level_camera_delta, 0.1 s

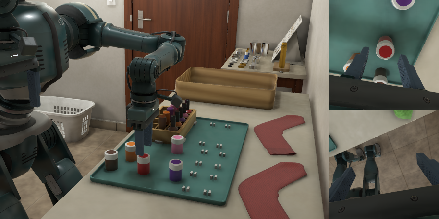R -289 251 695, 0 100 0, -46 0 -89, 110. L -48 437 937, 0 100 1, -30 1 -95, 52. Base. Camera 520, 1 33 94, 100 -2 0

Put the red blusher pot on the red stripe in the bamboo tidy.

R500500501 L500502498499500500500 B500500500
